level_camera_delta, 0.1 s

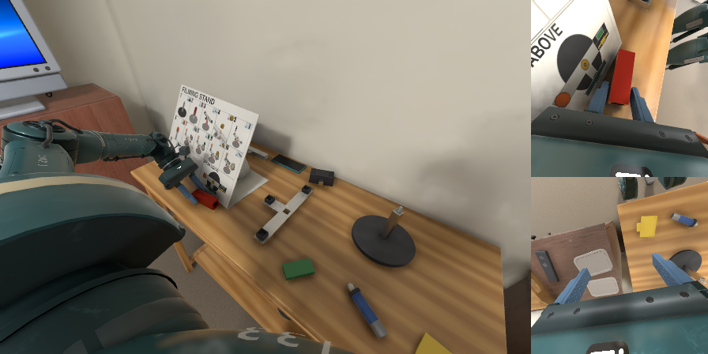R 403 241 13, 0 100 0, -78 0 62, 110. L -218 478 486, 60 71 -37, -51 -1 -86, 38. Base. Head 39 39. Camera 494, 0 63 77, 100 0 0

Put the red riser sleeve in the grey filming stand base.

R500500500 L501500500500500500462 B500500500
